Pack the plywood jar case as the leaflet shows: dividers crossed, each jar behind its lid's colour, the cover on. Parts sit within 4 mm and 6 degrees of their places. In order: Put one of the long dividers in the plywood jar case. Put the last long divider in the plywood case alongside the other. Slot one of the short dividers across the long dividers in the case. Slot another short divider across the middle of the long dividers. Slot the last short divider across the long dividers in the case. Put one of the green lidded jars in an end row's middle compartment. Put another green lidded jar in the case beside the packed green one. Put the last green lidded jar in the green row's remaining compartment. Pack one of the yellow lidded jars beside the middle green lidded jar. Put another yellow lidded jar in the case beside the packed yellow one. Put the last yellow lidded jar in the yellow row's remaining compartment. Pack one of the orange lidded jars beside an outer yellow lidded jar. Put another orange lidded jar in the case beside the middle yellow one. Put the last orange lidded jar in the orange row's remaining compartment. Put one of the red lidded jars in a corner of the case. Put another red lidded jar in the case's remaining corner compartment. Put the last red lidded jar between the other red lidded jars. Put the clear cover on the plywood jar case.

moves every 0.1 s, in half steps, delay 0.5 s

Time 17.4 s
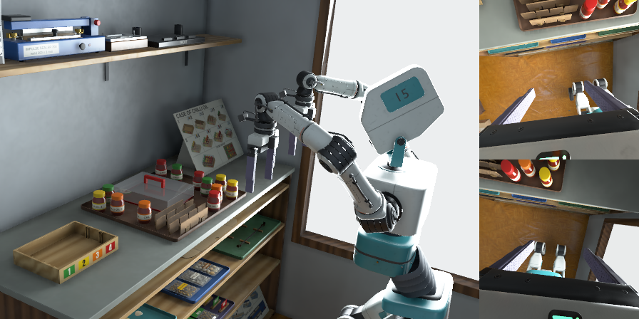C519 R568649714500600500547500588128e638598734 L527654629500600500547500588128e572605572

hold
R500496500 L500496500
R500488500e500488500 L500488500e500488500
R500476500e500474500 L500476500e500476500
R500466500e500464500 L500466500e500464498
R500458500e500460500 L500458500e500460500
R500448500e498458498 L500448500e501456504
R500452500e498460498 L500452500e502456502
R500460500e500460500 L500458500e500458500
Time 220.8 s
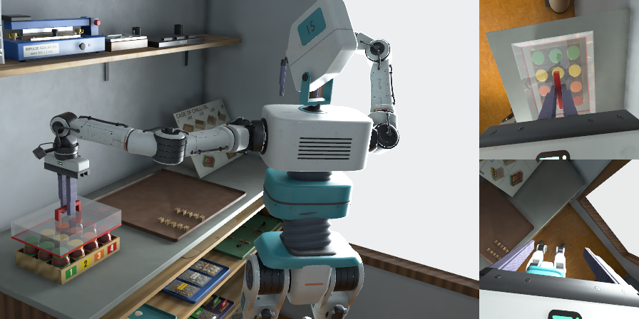C519 R566604745500600500598500518128e626552703 L387671592500600500412500547013e460609576

L500520500
L500510500
hold
L500502500
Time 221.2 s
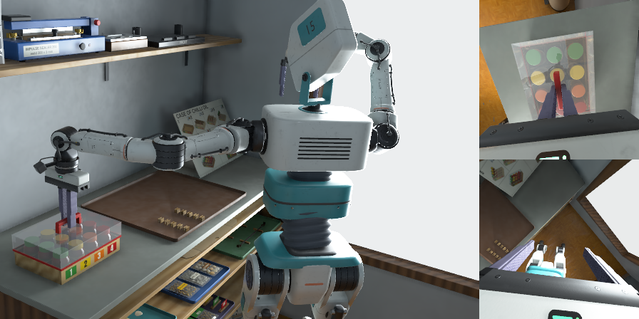C519 R566604745500600500598500518128e626552703 L386682592500600500412500547013e460614576

hold
L500502500500500500531
hold
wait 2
L500496500
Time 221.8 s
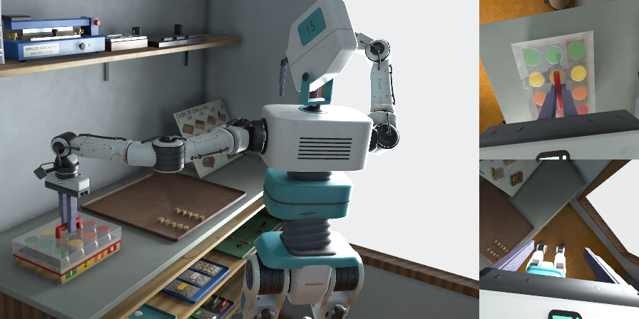C519 R566604745500600500598500518128e626552703 L386686592500600500412500547013e460615576

L500480500
L500460500
L500434500
L500416500
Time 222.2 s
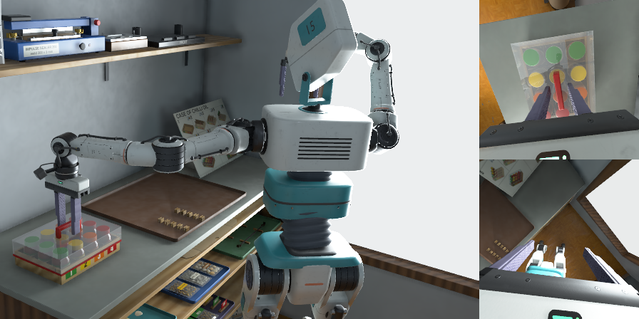C519 R566604745500600500598500518128e626552703 L386686592500600500412500547044e460615576

L500412500
L500420500
L500442500
L500464500
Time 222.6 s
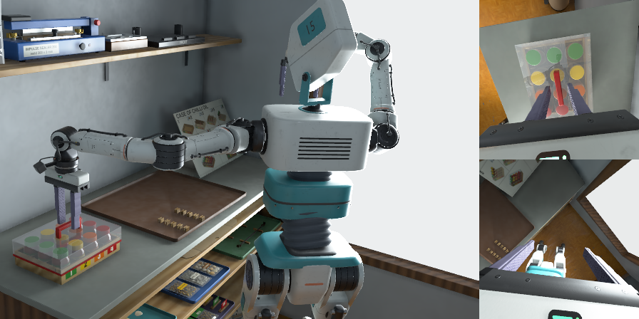C519 R566604745500600500598500518128e626552703 L386680592500600500412500547044e460613576

L500484500
hold
hold
hold
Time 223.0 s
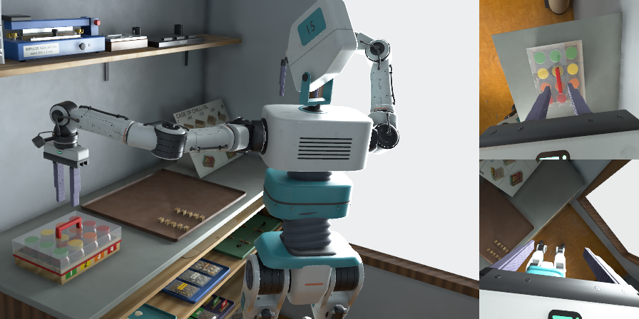C519 R566604745500600500598500518128e626552703 L386662592500600500412499547044e460606577

hold
hold
hold
hold
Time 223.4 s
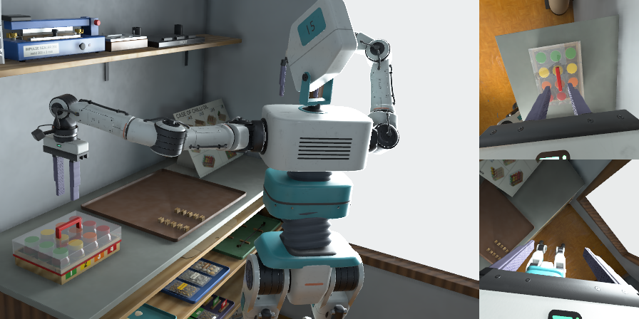C519 R566604745500600500598500518128e626552703 L386658592500600500412500547044e459604578

hold
hold
hold
hold
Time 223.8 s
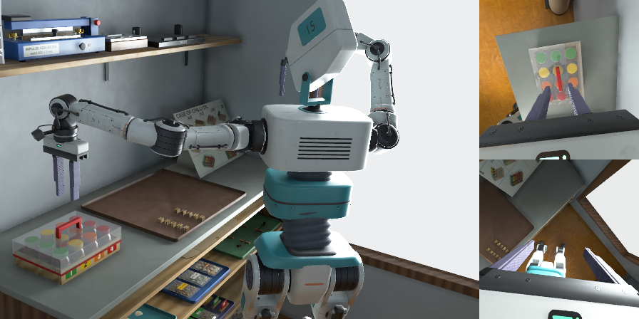C519 R566604745500600500598500518128e626552703 L386658592500600500412500547044e459604578

hold
hold
hold
hold
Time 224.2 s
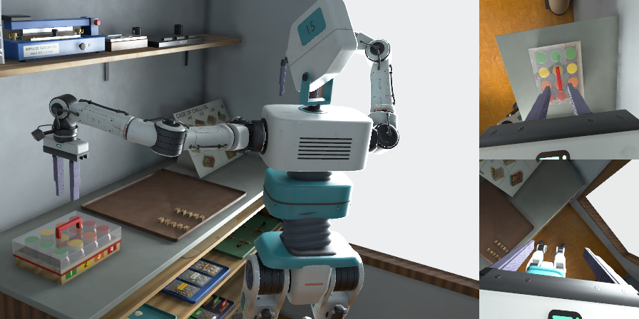C519 R566604745500600500598500518128e626552703 L386658592500600500412500547044e459604578

done
